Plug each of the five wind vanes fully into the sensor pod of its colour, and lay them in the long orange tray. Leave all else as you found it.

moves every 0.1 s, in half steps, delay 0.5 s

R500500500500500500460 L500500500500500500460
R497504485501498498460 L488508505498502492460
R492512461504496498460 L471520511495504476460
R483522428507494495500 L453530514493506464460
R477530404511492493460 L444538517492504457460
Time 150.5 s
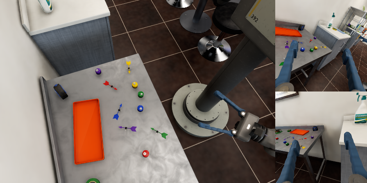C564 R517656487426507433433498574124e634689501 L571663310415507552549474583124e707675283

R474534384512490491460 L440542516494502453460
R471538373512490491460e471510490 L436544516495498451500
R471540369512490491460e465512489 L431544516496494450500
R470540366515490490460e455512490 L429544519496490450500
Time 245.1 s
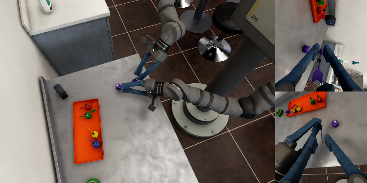C564 R504689358444570455466530589022e532630469 L486696348409535521468407519010e627689319

hold
R500502500500500500478
hold
R500500500
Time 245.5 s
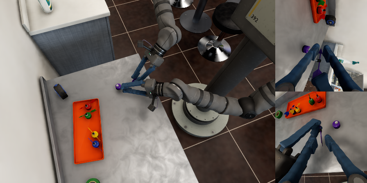C564 R501693356443569455468532589022e532633467 L486696348409535521468407519010e627689320

hold
hold
hold
L500500500500500500520
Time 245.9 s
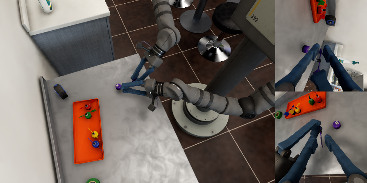C564 R501694355443569454468533589022e532633467 L486696348409535521468407519010e627689319

hold
hold
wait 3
L501500498
L506496494
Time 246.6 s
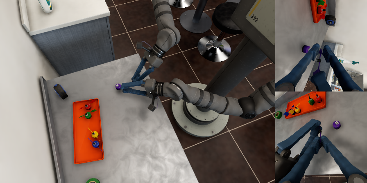C564 R500694355443569454468533589000e532633467 L486696348409535521468407519010e627689319

R497502501502498501500 L514492487
R486506508505492507500e501492507 L527486476
R474512517509486517500 L536484470
R462516527511480525500 L538486478492506498500
R454520532514476529500 L534494492484512496500
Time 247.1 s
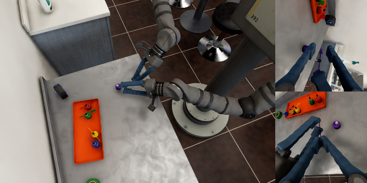C564 R501694355443569454468533589000e532633467 L486696348409535521468407519030e627689319

R452524535514472531500 L521504519474518492500
R452524535516472532500 L508516539468522491470
R454530532515472534500 L498524552465524489500
R459534527514474531500 L493526553463526488500
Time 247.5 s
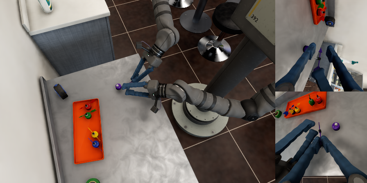C564 R499695356442568454464529588000e532632468 L490695345409535521468407519030e630689317

R474538517510480522500 L493526553463526488500
R487536511506488513500 L493524549466524490500e457472508
R497526505503494506500 L496518535477516492500e469482510
R499514502 L498510520487510495500
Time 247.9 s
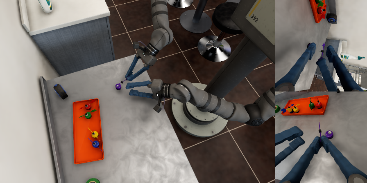C564 R491698361438561451447515584000e533633473 L494695346412541524467411532030e630688311

hold
hold
L500498500500500500500
hold
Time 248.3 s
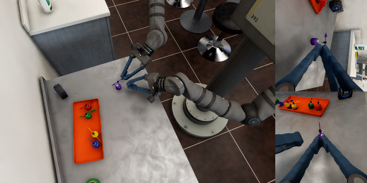C564 R486704365436556447436501577000e535635476 L493699355418551526468422554000e623683310

hold
R495502497
R491506495498498499500
R491508495
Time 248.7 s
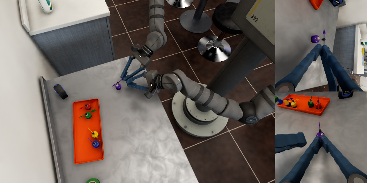C564 R486706365436555446436500576000e535636476 L493700357421555526469426560000e621681311

R495510497
hold
R498504499
hold
hold
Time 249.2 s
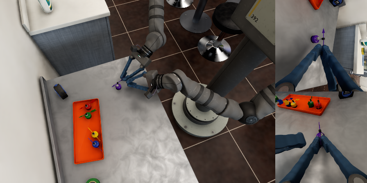C564 R485706365437555446435500576000e535636476 L493700357420555526469426560000e621681311

hold
hold
hold
hold
R500504500
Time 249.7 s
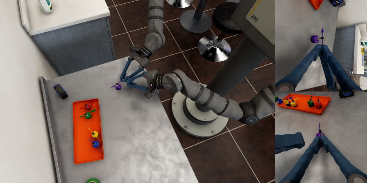C564 R484708364437555445435501576000e535637475 L493700357420554526469426560000e621681311

R500506500
R500508500
R499508502
hold
R500508500
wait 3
